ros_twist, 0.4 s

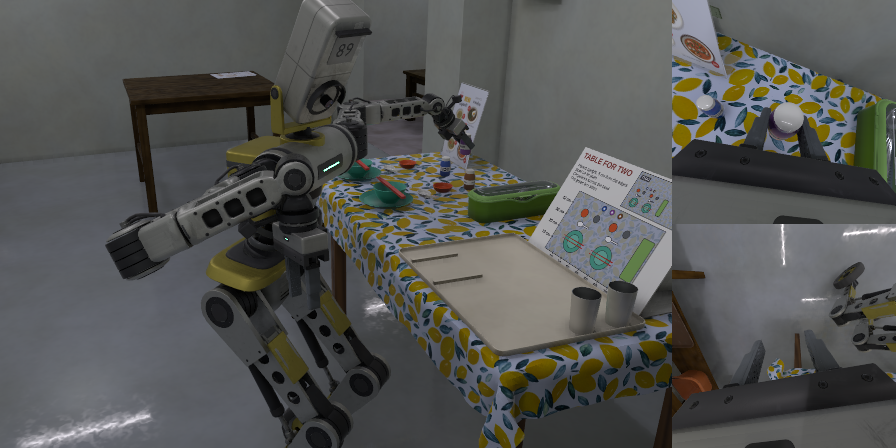R 270 -400 202, 8 -5 -100, -84 53 -9, 56. L 185 842 159, 41 57 -71, 81 -58 0, 37. Base. Camera 758 -1217 714, -43 82 -37, 89 46 -1

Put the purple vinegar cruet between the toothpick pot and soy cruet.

right_twist: {linear: {x: 0.000, y: 0.000, z: 0.000}, angular: {x: 0.00, y: 0.00, z: 0.00}}
right_gripper: {position: 0.056}
left_twist: {linear: {x: -0.090, y: 0.126, z: -0.155}, angular: {x: 0.00, y: 0.00, z: 0.20}}
left_gripper: {position: 0.000}
cmd_vel: {linear: {x: 0.000, y: 0.000}, angular: {z: 0.000}}
